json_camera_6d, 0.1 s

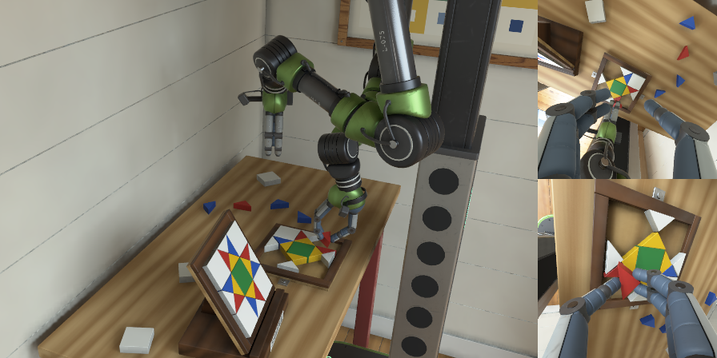R 146 137 1465, -35 82 46, -93 -37 -6, 15, tips 0 -16 145, 12 16 147, -12 16 147. L 11 -82 1415, -2 92 40, 2 -40 92, 46, tips 0 32 145, 12 -31 147, -12 -31 147. Base. Camera 846, 3 -89 -45
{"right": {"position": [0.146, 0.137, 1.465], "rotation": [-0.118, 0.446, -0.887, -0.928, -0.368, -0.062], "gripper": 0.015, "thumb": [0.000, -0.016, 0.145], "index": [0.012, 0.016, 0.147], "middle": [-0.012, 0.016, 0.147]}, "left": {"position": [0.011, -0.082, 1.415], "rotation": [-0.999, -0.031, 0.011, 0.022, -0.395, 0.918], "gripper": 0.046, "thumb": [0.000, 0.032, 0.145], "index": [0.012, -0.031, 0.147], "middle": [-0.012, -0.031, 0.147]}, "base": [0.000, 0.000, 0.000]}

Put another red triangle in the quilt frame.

{"right": {"position": [0.109, 0.159, 1.429], "rotation": [-0.297, 0.423, -0.856, -0.868, -0.494, 0.057], "gripper": 0.000, "thumb": [0.000, -0.010, 0.143], "index": [0.012, 0.010, 0.145], "middle": [-0.012, 0.010, 0.145]}, "left": {"position": [-0.013, -0.090, 1.395], "rotation": [-0.986, 0.053, -0.155, -0.163, -0.423, 0.891], "gripper": 0.046, "thumb": [0.000, 0.032, 0.145], "index": [0.012, -0.031, 0.147], "middle": [-0.012, -0.030, 0.147]}, "base": [0.000, 0.000, 0.000]}
